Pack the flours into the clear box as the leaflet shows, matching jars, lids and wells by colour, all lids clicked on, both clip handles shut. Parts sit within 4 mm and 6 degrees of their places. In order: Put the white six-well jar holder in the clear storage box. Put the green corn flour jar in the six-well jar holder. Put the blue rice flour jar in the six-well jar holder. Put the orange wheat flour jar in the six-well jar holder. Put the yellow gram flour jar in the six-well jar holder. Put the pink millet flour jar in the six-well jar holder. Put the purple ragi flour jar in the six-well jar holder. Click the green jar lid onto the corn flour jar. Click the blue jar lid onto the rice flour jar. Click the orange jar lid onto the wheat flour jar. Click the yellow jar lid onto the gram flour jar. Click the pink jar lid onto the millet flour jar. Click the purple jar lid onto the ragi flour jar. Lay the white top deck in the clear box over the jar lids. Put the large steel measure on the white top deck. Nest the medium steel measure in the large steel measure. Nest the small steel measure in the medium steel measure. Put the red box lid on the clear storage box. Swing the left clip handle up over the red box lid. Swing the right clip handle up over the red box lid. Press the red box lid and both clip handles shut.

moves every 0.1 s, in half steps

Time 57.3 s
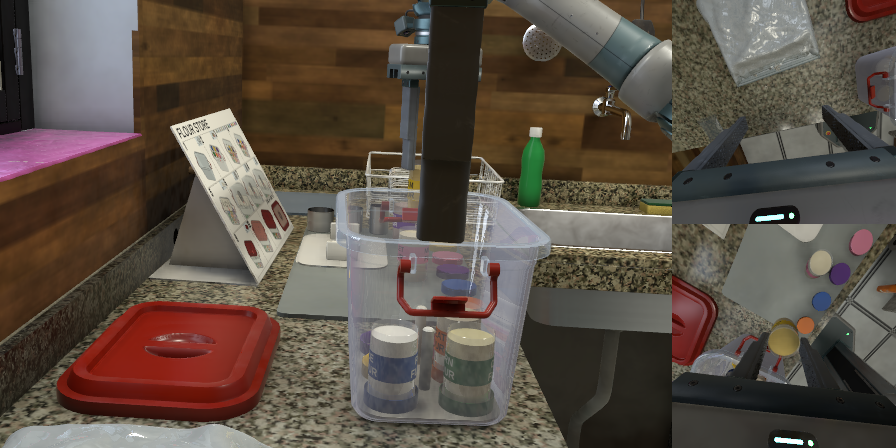C513 R534535519500600500594500535053e571456595 L517521362500600500514500599128e591483331

R501378491500498500500e523456481
R493402462500490500500e501464455
R484432429500482500500
R474464401501476502500
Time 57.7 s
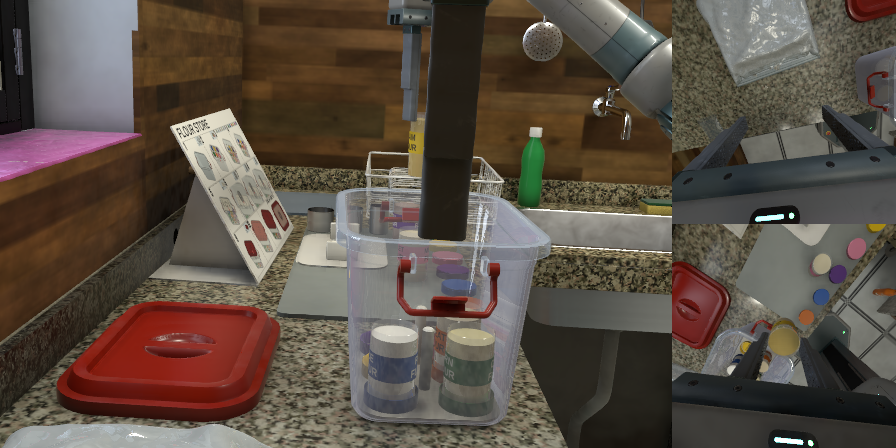C513 R532518511500600500591500542053e572449589 L517521362500600500514500599128e591483331

R469484388501474502500
R469494382500474500500e450504386
R471498381500474500500e455508382
R471498381499474503500e458512381
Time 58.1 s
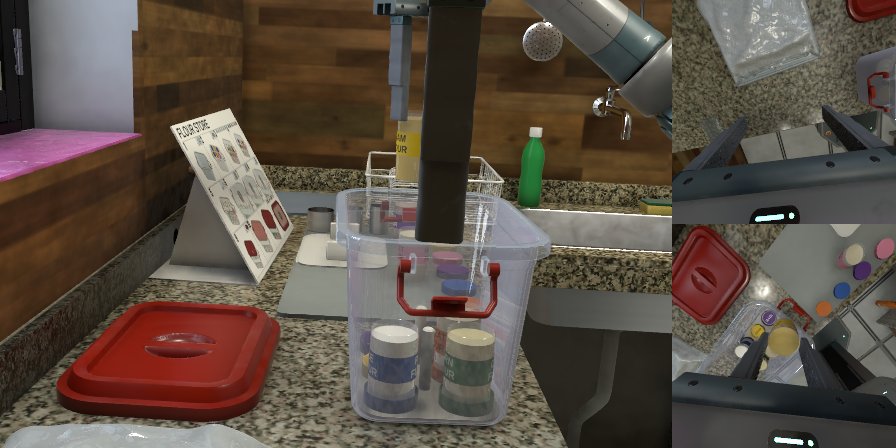C513 R526517489501600501583499556053e564449569 L517521362500600500514500599128e591483331

R471498381499474503500e463520382
R472498383498476501500e469524380
R471498387498476501500e475526380
R478498406499480503500
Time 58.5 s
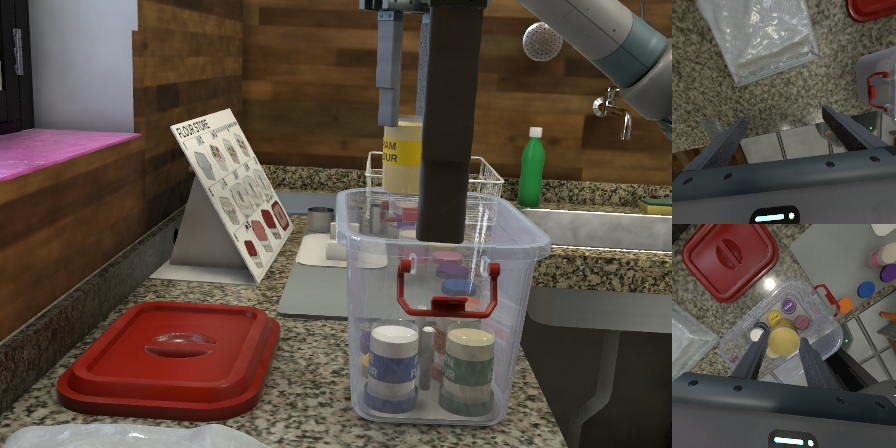C513 R520517468501600500573499568053e558452548 L517521362500600500514500599128e591483331

R484498429499484503500
R493498462
hold
hold
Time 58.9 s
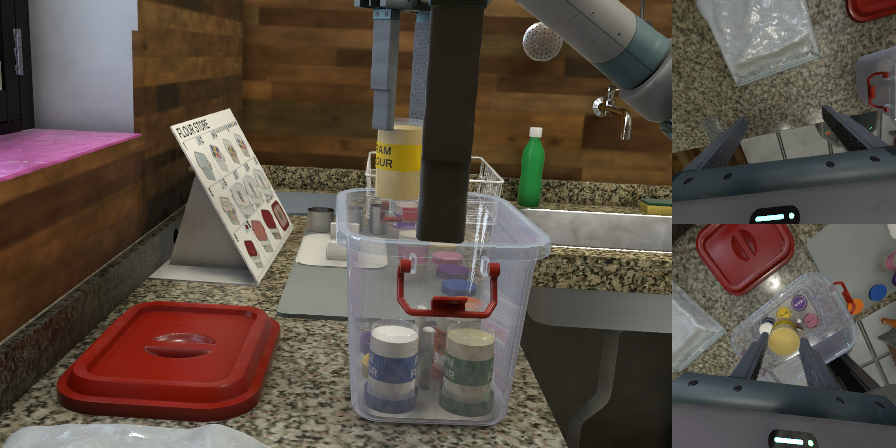C513 R519518461500600500570500572053e557455538 L517521362500600500514500599128e591483331

hold
R503496501
R503500501
R503520501
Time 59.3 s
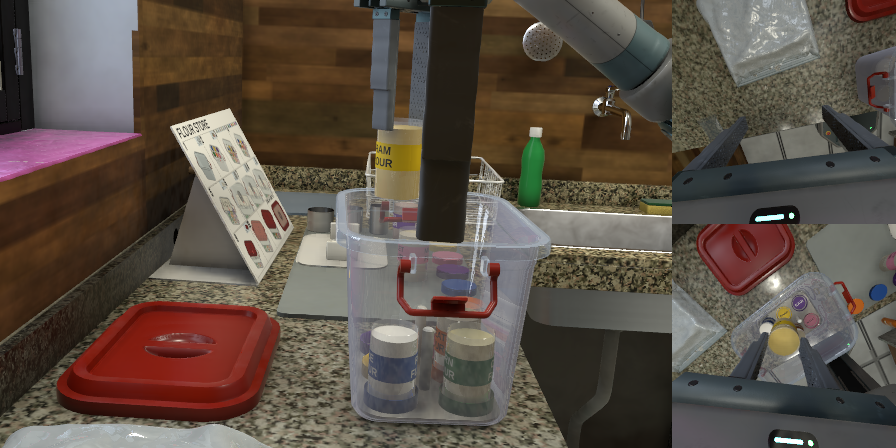C513 R519518461500600500570500572053e557455538 L517521362500600500514500599128e591483331

R504548501
R503578501
R503600501
R503612501e471548502
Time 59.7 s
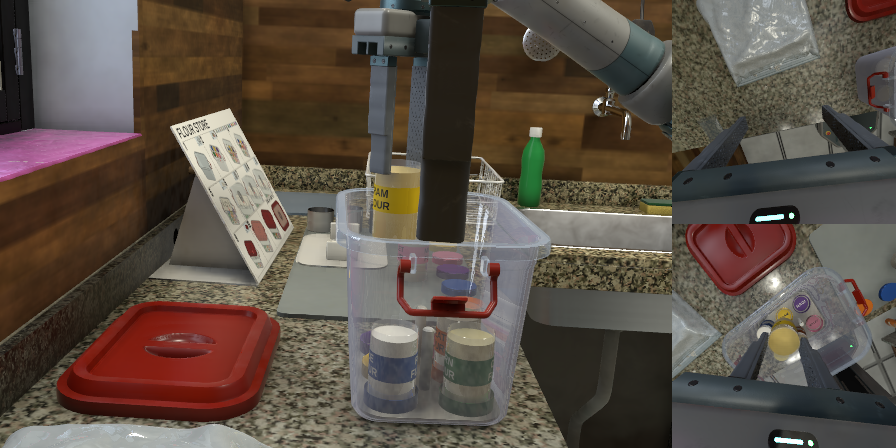C513 R518533461500600500570500572053e553460539 L517521362500600500514500599128e591483331

R503616503e472550499
R504616501e471554497
R504614501e473558495
R503608501e475558494
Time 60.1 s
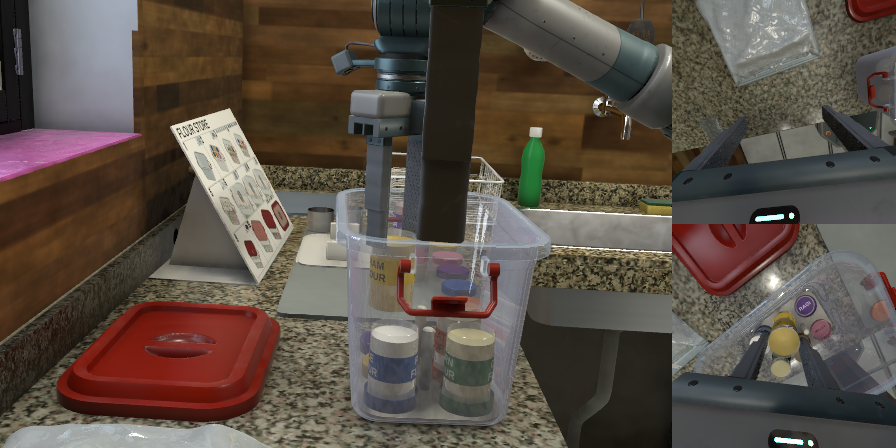C513 R519554461500600500570500572053e549469540 L517521362500600500514500599128e591483331

R503598503e478552493
R503574503
R503552503
R503536501
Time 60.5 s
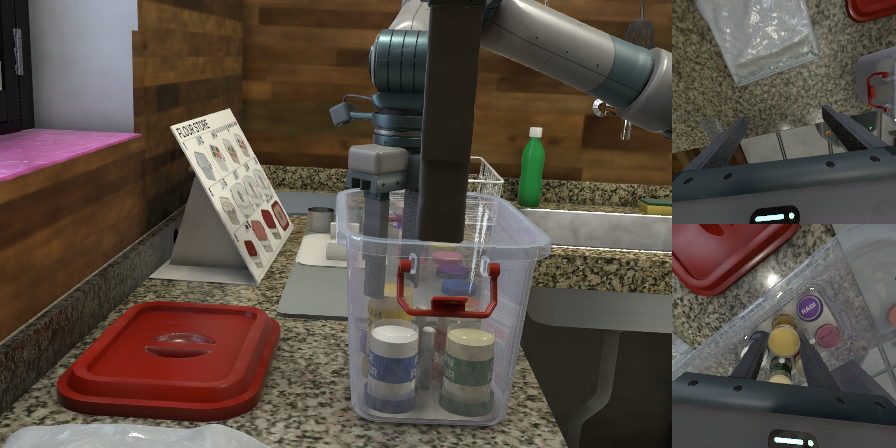C513 R519567461500600500570500572053e545476539 L517521362500600500514500599128e591483331

R503530501
R501528502
R501526502
R501516502
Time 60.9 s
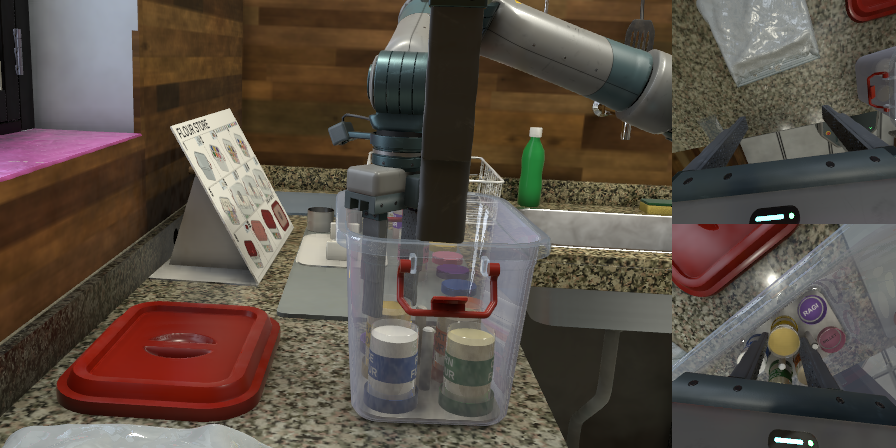C513 R518573461500600500570500572053e544480539 L517521362500600500514500599128e591483331

hold
hold
hold
R503498503500500500510
hold
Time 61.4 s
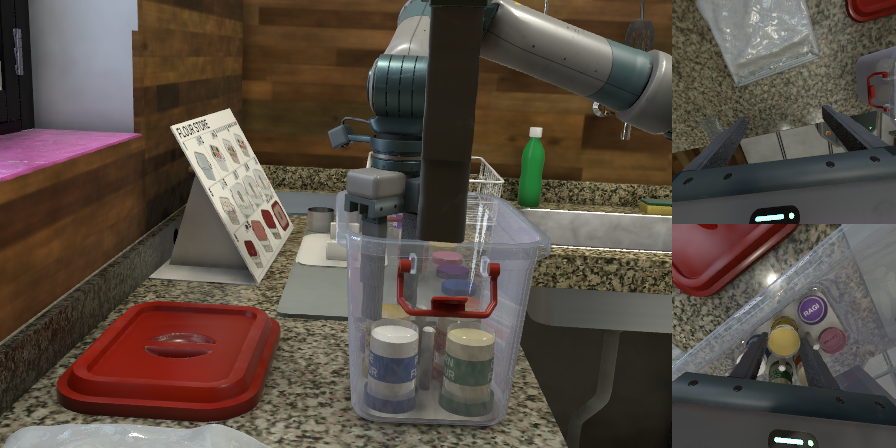C513 R518573461500600500570500572063e544480539 L517521362500600500514500599128e591483331

hold
hold
R503484501
R503456501
R501422502
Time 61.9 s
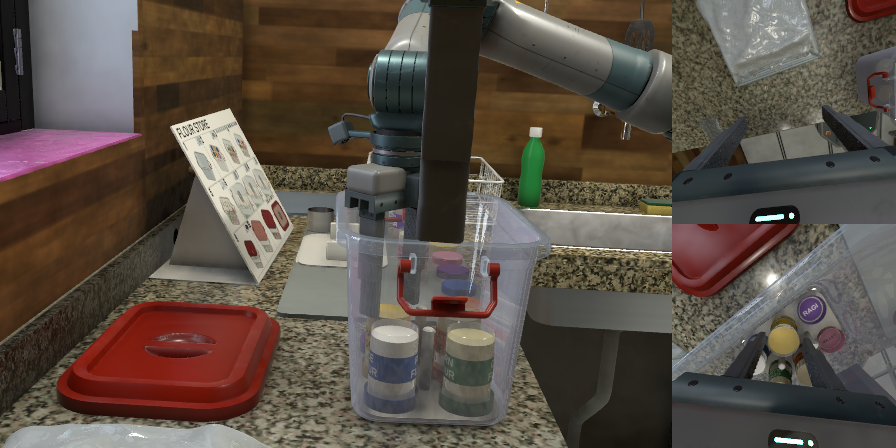C513 R518571461500600500570500572063e545479539 L517521362500600500514500599128e591483331

R503392501
R503376503e525440500
R503368503
R507376521
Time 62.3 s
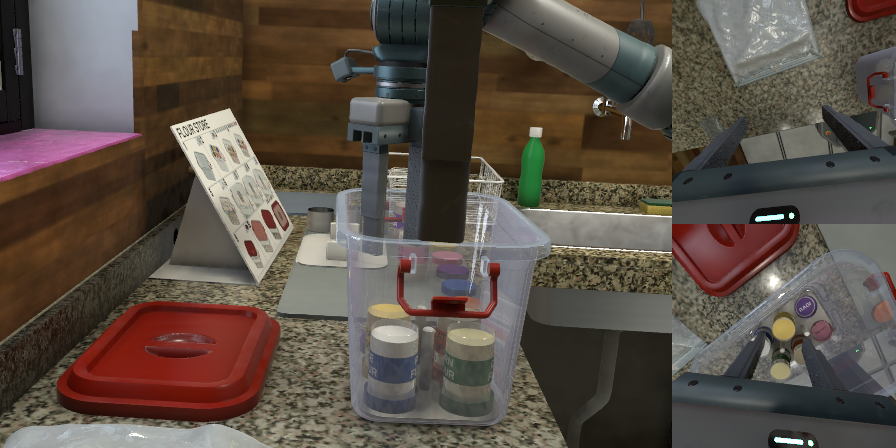C513 R518550461500600500570500572063e549468540 L517521362500600500514500599128e591483331

R512394553
R516424588
R521458614500502500500e520470601
R523482627e522482613
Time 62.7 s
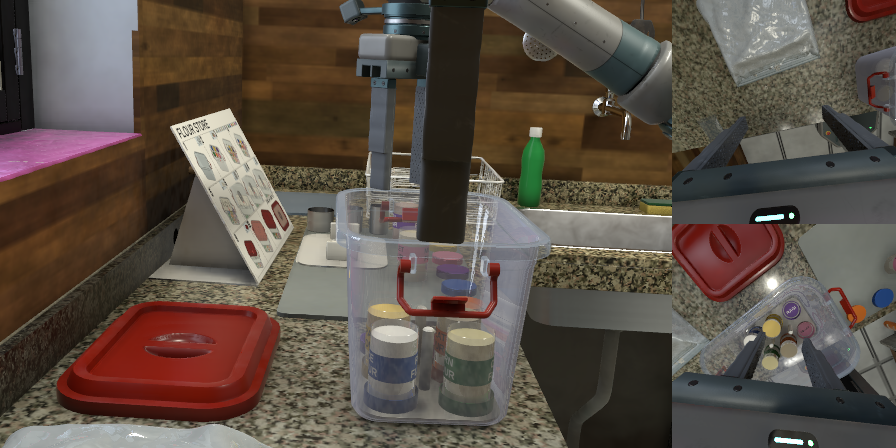C513 R520535474499600500570501572063e553460553 L517521362500600500514500599128e591483331

R525496631e524490619
R525498631e528498617
R525498631501502497500e534502615
R527504631e538508614
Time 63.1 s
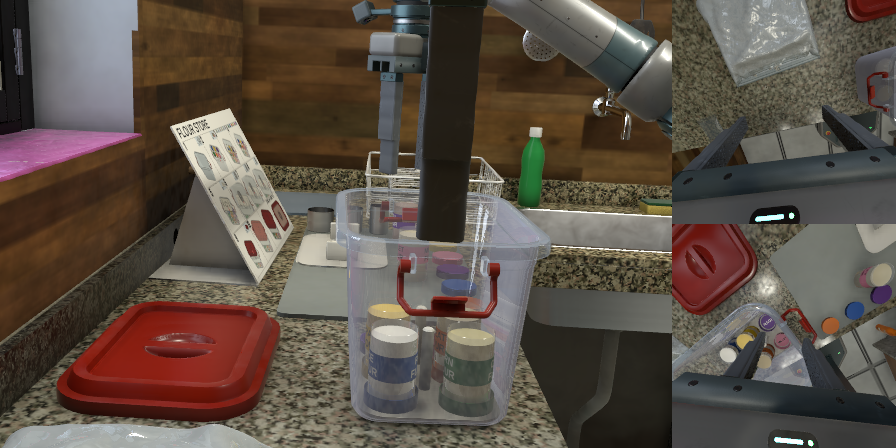C513 R524535497499600499570501571063e559458575 L517521362500600500514500599128e591483331

R527510631
R525524627502502499500
R522542624
R522556617500502500500e538540597
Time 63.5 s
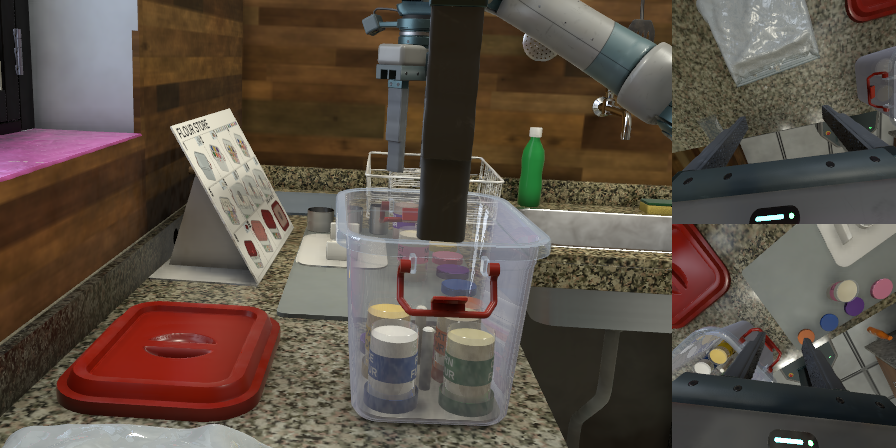C513 R528539520500600500571500570063e567462596 L517521362500600500514500599128e591483331

R521564615500502500500e541544592
R522564613e544546589
R522566613502502499500e545552586
R522566613e548552583
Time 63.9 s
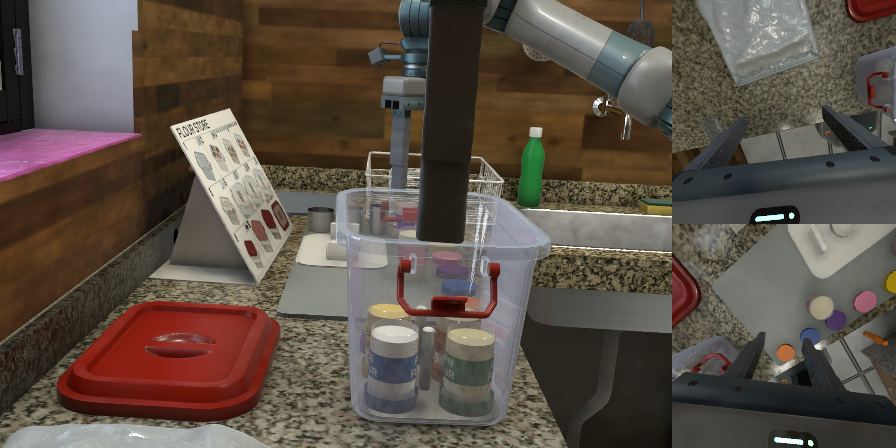C513 R532551540499600500572501569063e575470613 L517521362500600500514500599128e591483331

R522566613502502499500e553554579
R520558601500502500500e552548569
R516546583
R511530556
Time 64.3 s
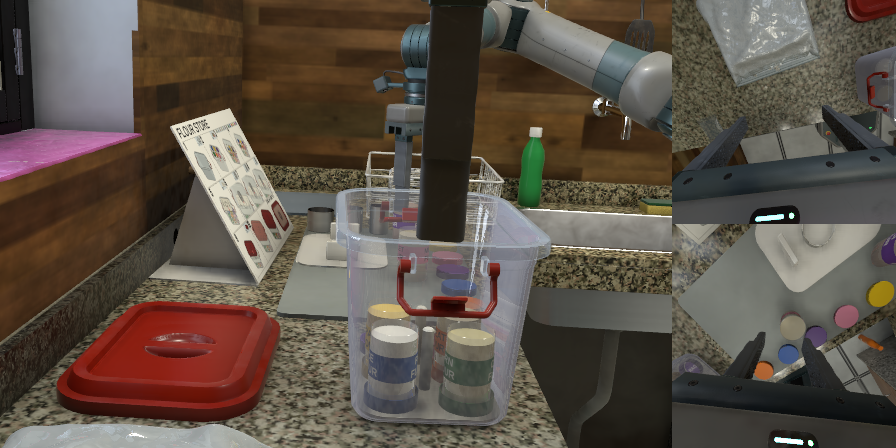C513 R535561557500600500573501569063e585479626 L517521362500600500514500599128e591483331

hold
R503504509
hold
hold
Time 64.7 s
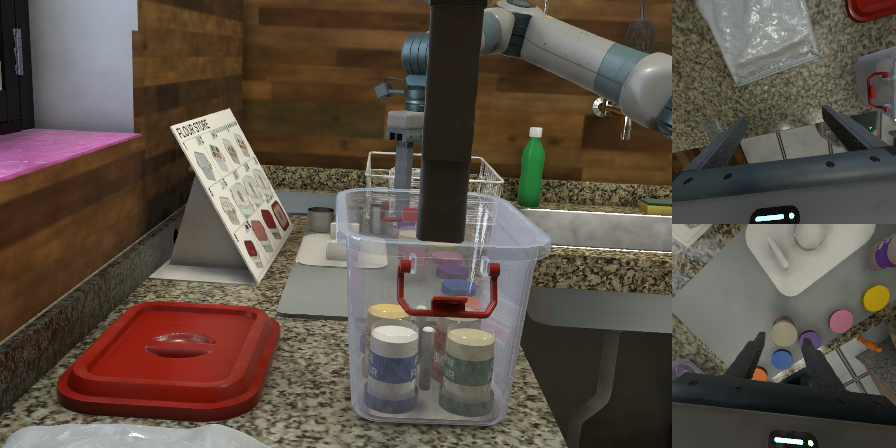C513 R536564562500600500573500569063e587481629 L517521362500600500514500599128e591483331

hold
R501518502500500500507
R501538502
R503552501
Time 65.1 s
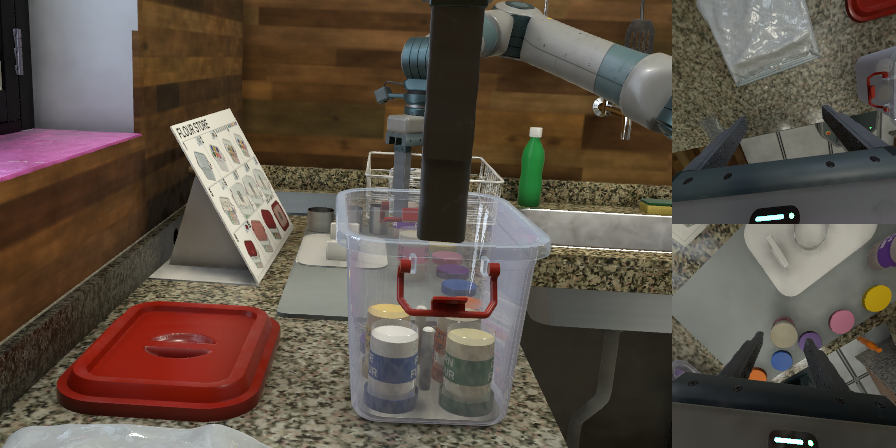C513 R536565562500600500573500569070e586483629 L517521362500600500514500599128e591483331

R503548501
R503530501
hold
R503502501
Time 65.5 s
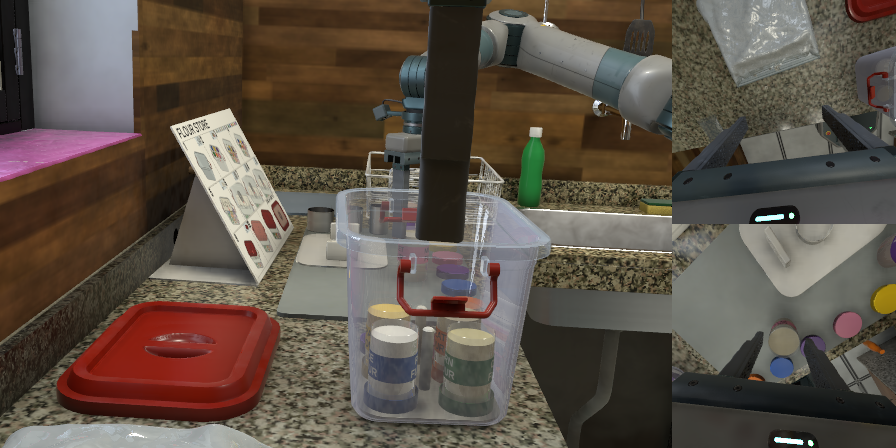C513 R535573562500600500573500569070e585486629 L517521362500600500514500599128e591483331

hold
hold
R503498501500500500479
hold
hold
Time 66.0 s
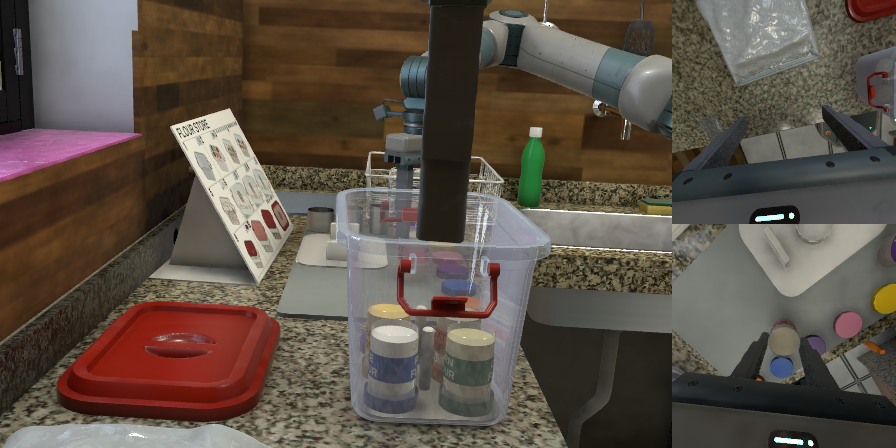C513 R536573562500600500573500569053e585486629 L517521362500600500514500599128e591483331

hold
R502494499
R501472496500500500494e500480494
R502442487
R503414465
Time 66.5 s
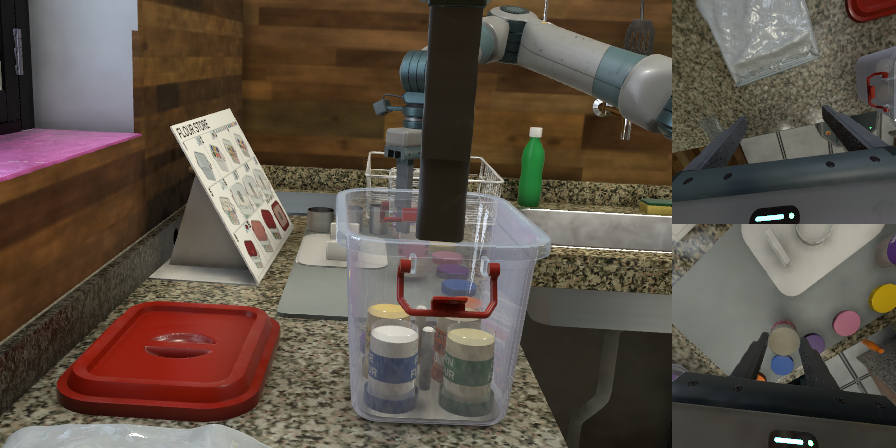C513 R535569561500600500573500569053e585483628 L517521362500600500514500599128e591483331

R506398443
R506390426500498500500e476432449
R506390420e475428441
R507390417e476430436
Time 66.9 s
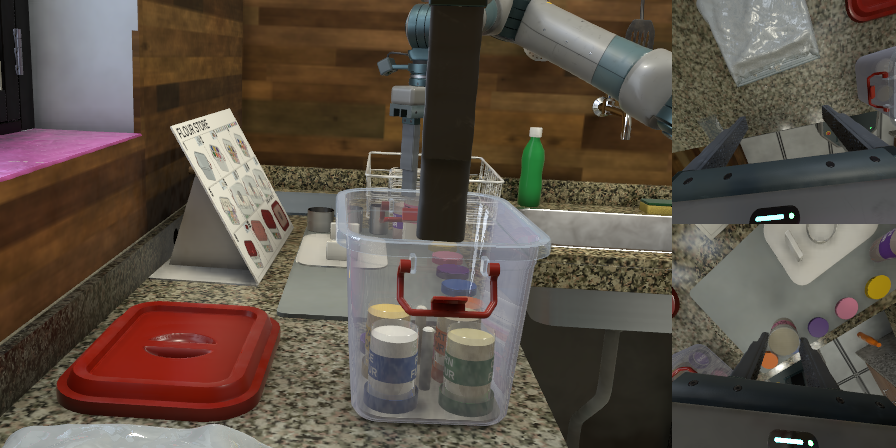C513 R536551549500600500572500569053e582472620 L517521362500600500514500599128e591483331

R507392417500498500500e478434436
R508392419e481434433
R508394419e484434429
R508398413498498501500e483438426
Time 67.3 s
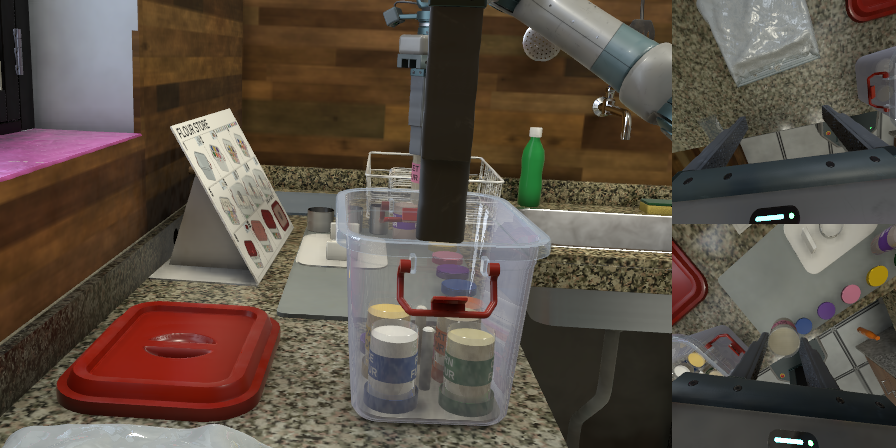C513 R537532534500600500572499570053e578459608 L517521362500600500514500599128e591483331

R509410404e480444418
R509434391e470452407
R509458380500498500500e464460396
R508478372e459470389
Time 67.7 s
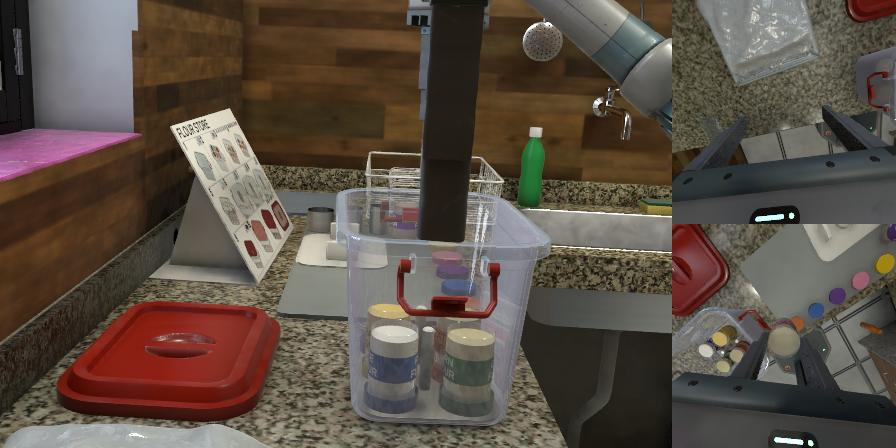C513 R538519515500600500571499570053e574450592 L517521362500600500514500599128e591483331

R509490368e460476385
R509496368498498501500e464482383
R510496371
R509498393
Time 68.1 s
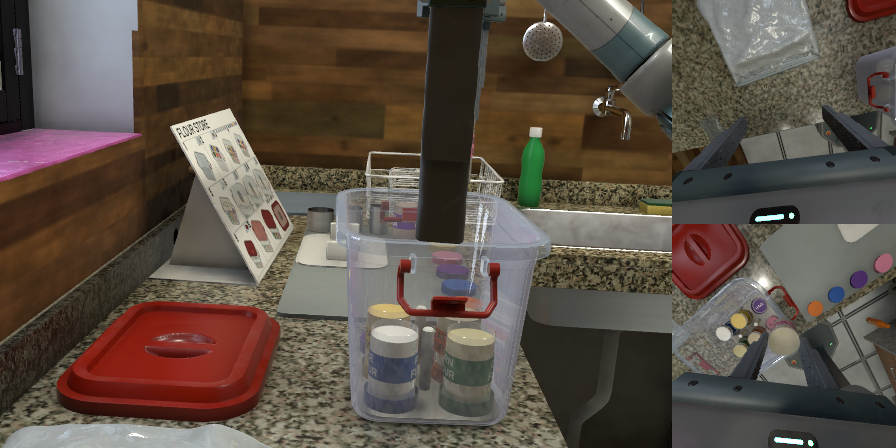C513 R539518491501600501570499571053e567445571 L517521362500600500514500599128e591483331

R508498421499498503500
R506498456
hold
hold
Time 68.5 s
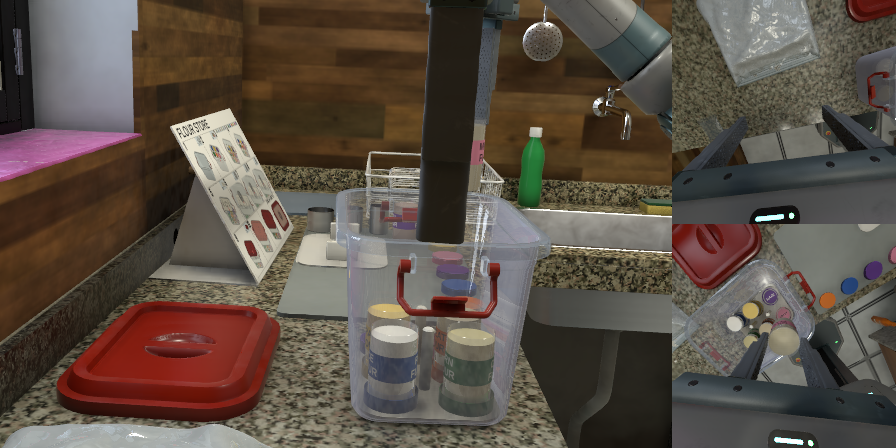C513 R540518480500600500570500572053e565445562 L517521362500600500514500599128e591483331

R503498501
hold
hold
hold
